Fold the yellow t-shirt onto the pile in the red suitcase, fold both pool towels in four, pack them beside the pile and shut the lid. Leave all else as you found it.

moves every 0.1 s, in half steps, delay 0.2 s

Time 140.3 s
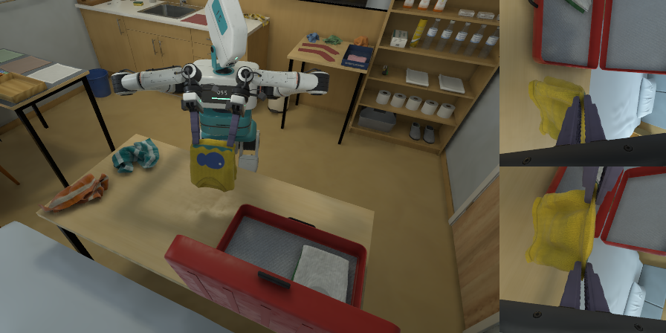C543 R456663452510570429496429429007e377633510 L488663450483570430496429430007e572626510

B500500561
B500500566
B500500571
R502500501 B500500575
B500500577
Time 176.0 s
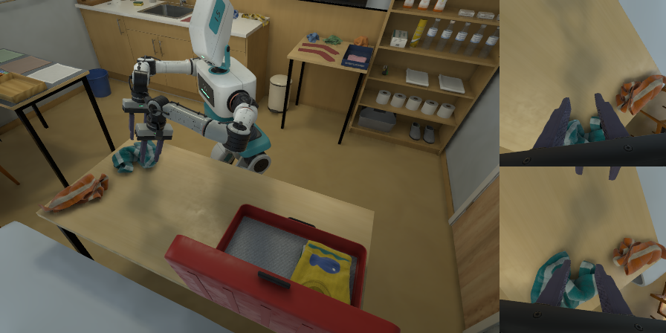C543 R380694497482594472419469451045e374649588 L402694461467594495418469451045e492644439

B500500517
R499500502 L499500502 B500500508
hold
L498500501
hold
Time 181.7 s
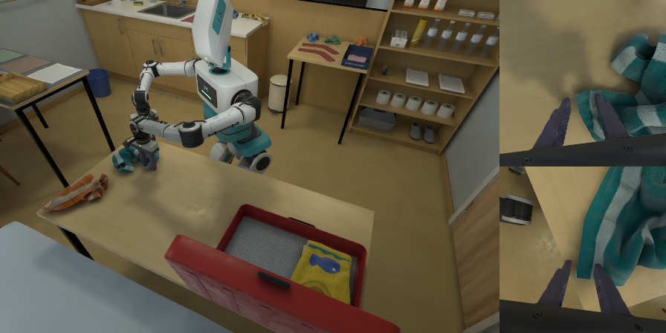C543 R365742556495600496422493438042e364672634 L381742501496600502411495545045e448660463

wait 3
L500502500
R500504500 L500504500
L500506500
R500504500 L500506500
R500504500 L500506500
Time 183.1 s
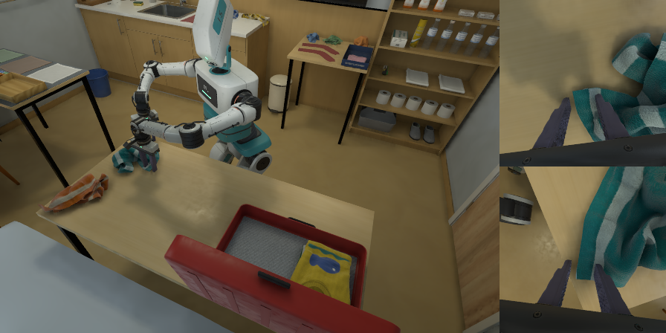C543 R365743556495600496422493438042e364673634 L381743502495600502411495545045e448661464

R495504495 L495506504
R495504495502500499494 L493508504501500498493
R492504494 L491508505
R493506496499500498495 L493508504500500500495
R493506496 L493508504
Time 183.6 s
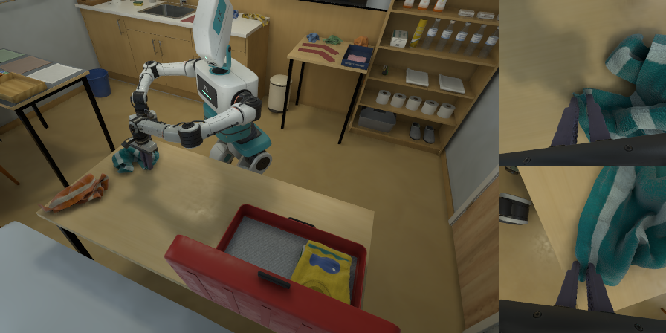C543 R363743555494600495422493438014e364673633 L378743503495600502411494545015e446662466

R495506497500500500495 L495508504499500498495
L497510503499500498495
hold
R498506501
hold
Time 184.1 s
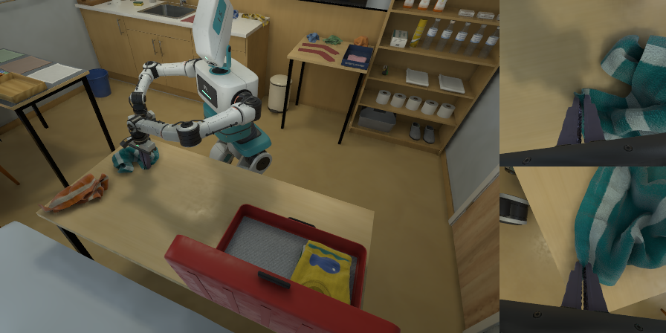C543 R362743554495600495422493438004e364673632 L377743504495600502411495544005e445662467

hold
hold
R498508501
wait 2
R498502501500502500500 L500504500502496499500
R496496499500504500500 L498498499502490499500
R494492500500506500500 L497492497500486500500
R496486499498506501500 L499488496500484500490
R496484499498506501500 L501484496501484502500
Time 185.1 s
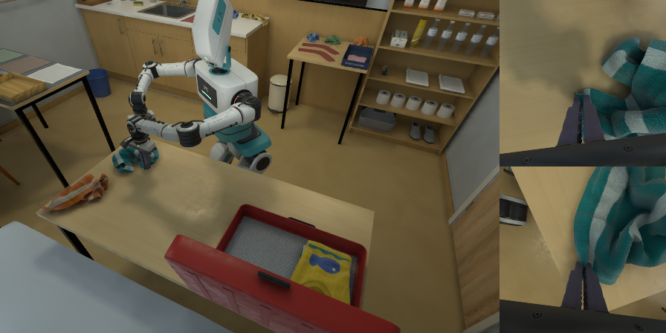C543 R361742554495600495421493440004e363673632 L376743503495600502408494540005e445662467

R496482499498506501500 L499482496501484502500
R498480499498508501500 L498480494501482502500
R498478499498508501500 L498480494500480500500
R496476499498508499500 L498476494500478500500
R495474497498510499500 L498474494502476501500
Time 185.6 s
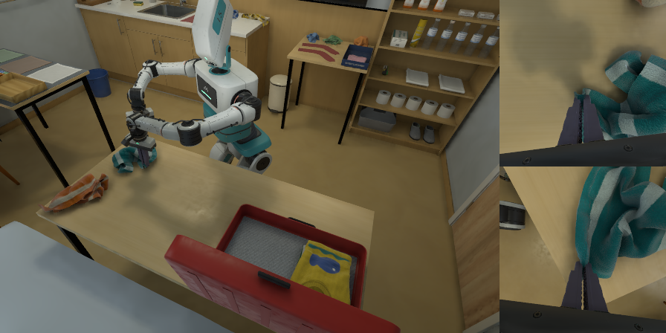C543 R360737553494600494417491445004e363671633 L376738502493600502403493525004e446660466

R495472495498512501500 L500470492502474501500
R496468495496512501500 L502468491501474502500
R496464495496512501500 L502464491501472502500e510472493
R494458493496512501500 L502458491501468502500
R493454491496514499500 L501454487501466502500
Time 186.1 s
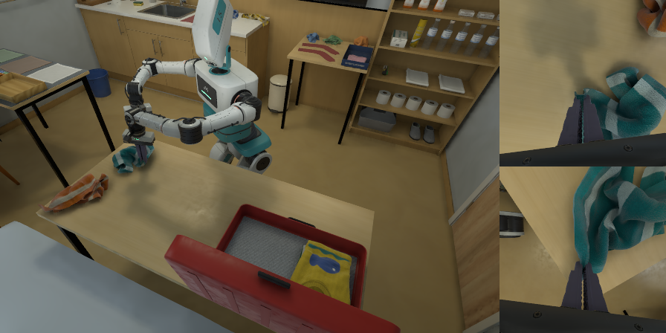C543 R359729553493599492412490454004e363669633 L376730500491600501400491501004e448656464

R496452493496514499500 L501452487501466504500
R493448490497512503500 L501446487502468506500
R494442487495508505500 L502442485500472506500
R491434484493500510500 L505436480495480512500
R491428482490494517500e500466500 L507428479492488517500e536456481
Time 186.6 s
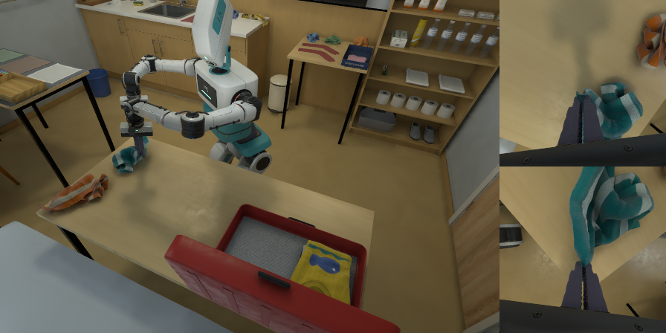C543 R358717550491599489407488464004e363664632 L376718497488599499404488473004e451648462

R492420477489492520500 L510418476491492519500e541450482
R491414476489492520500 L513414473491492519500e545454481
R490410474489492520500 L515410473491492519500e545458483
R492408471489490520500 L515408473491492519500e546460487
R492408471489490520500 L513408471491492519500e545462489
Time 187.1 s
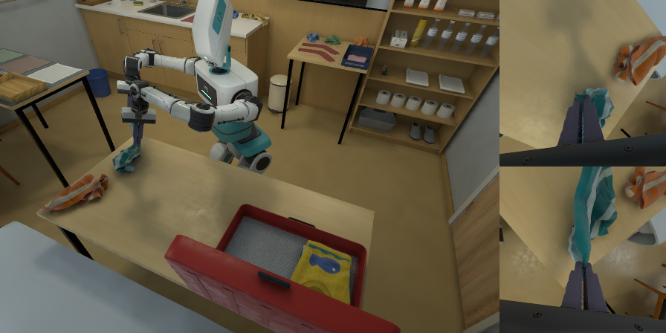C543 R355694544476595478413469462004e363655630 L379694490471595489413469462004e460637458

R492410473489492520500 L511410472491492519500e541466492
R492414473489494520500 L510416476491494519500e538470495
R493420475491494519500 L508420477491496519500e536474496
R493422477490496517500 L506422477491496519500e532476497
R494426479490496517500 L505426480492496517500e529478498
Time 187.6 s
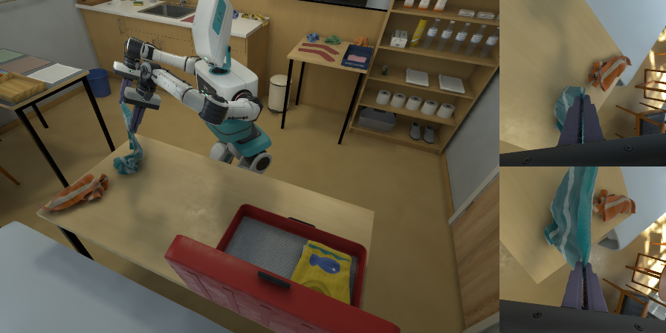C543 R353670537462586467423450459004e364645625 L382670483455587479423451460004e472627455

R494430479490496517500 L503428482492498517500e525480501
R496432478490498517500 L503430481492498517500e527482501
R496434480492498515500 L505436480492498517500
R497438482492498515500 L503438482492498515500
R496442485492498515500 L502442485492498515500
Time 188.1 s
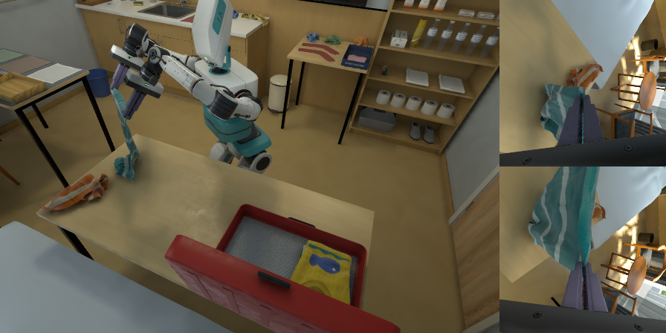C543 R352650531450576459433436462004e366637621 L384650477442577472433436462004e480621455

R498446484494498514500 L503446487494498514500
R498450484493498512500 L503452487493498512500
R498454486493498512500 L501454487493498512500
R499458488493498512500 L501458489495500512500
R499462488494498510500 L501460489494500510500
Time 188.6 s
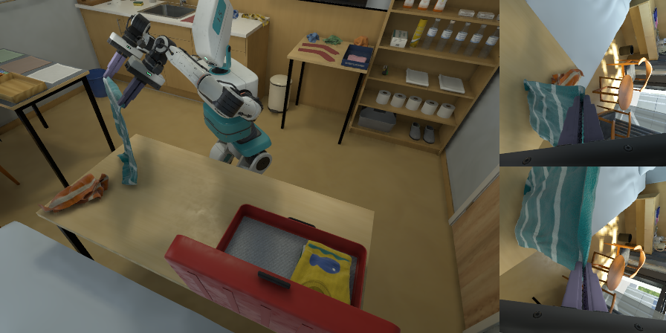C543 R351636527443568454442427465004e368630618 L384636474434568467442427465004e485618455

R499466490494498510500 L501464489496498509500
R500468492494498510500 L500468492496498509500e512490505
R500470492496498507500 L500470494496498507500
R500472492496500507500 L500472494496500507500
R500474492496500507500 L500476494496500507500
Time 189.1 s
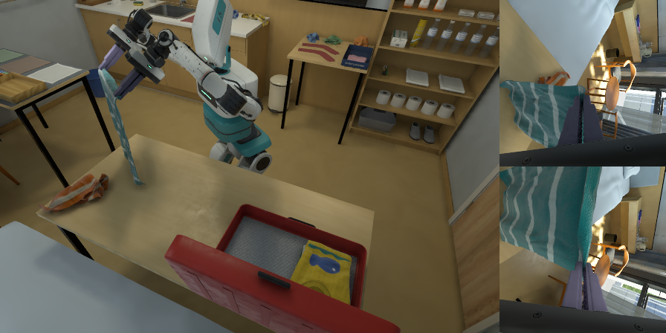C543 R351625523438559449450419468004e369627616 L384625471428560463449420468004e488617455

R500478492498498507500 L500478494498500507500
R500478494497498505500e506488500 L501478496498498507500
R500480494495500505500 L499480496497498505500
R499488496 L499488498497500503500
R499496498
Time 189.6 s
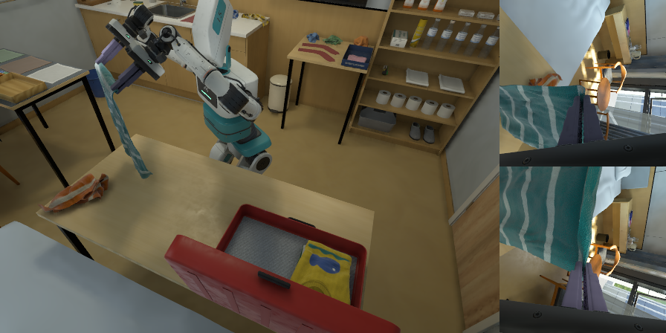C543 R351619521435555447455416469004e371624615 L385619470426555462454416470004e489616456

hold
hold
hold
hold
hold
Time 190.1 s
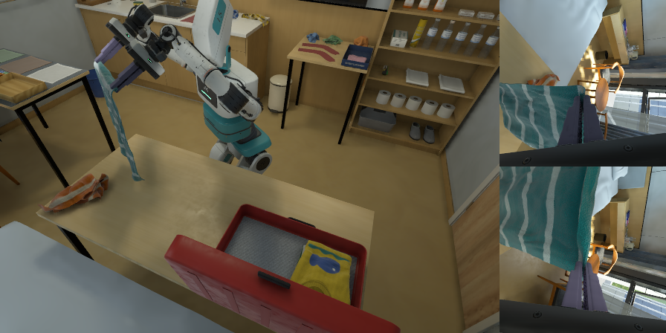C543 R351617521434553446456415471004e371624614 L385617469425553461455416471004e489615456

hold
hold
hold
hold
B500500506
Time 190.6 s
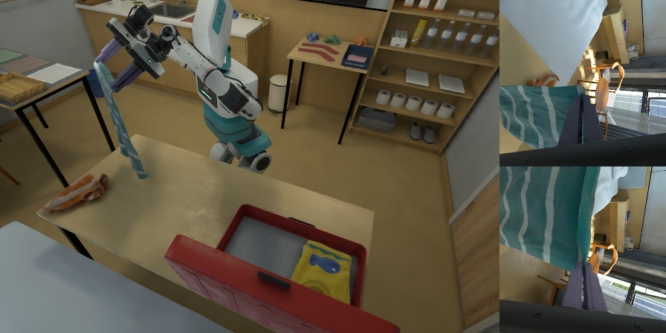C543 R351617521434553446456415471004e371624614 L385617469425553461455416471004e489615456

B500500518
B500500531
L503498497 B500500544
R501500498 B500500555
L501500498 B500500563
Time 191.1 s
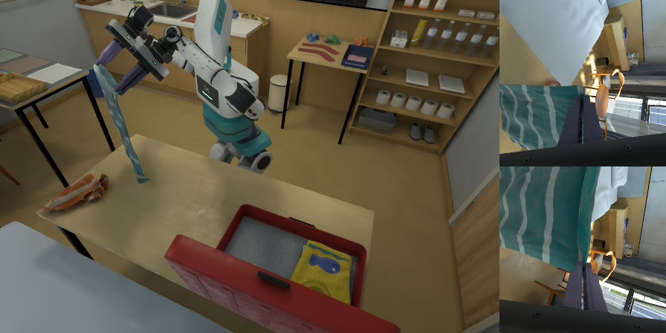C543 R354617512438553442458415468004e369624609 L392617463428553456457416468004e495615457

L501500498 B500500569
R502500499501498502500 B500500572
B500500573
B500500572
L500500500500498500500 B500500567
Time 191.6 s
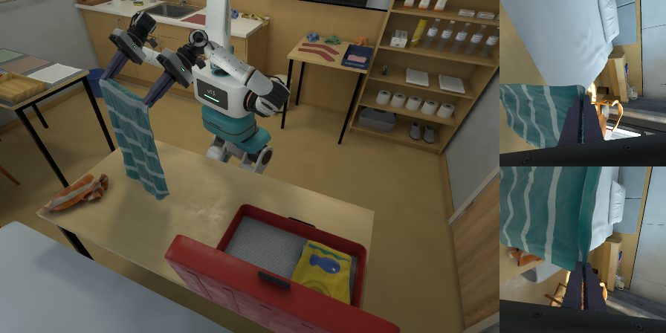C543 R374617481455553428468415458004e364624580 L423617443441553439467415458004e524616463

B500500560
B500500551
L499500502 B500500540
R498498501 B500500527
R497498503 B500500513
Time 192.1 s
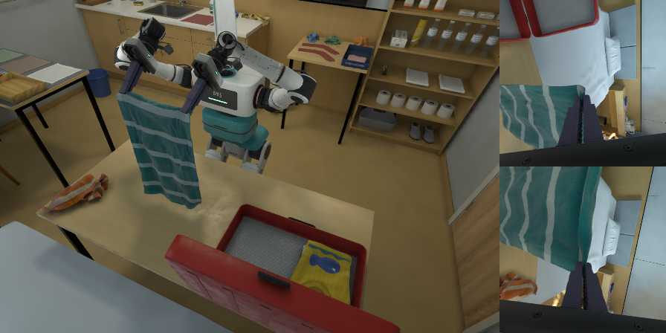C543 R399617459473553420479415451004e366624551 L455617433457553427477415452004e549615476

R497500503 L496500501
hold
hold
L501500498501500502500
hold
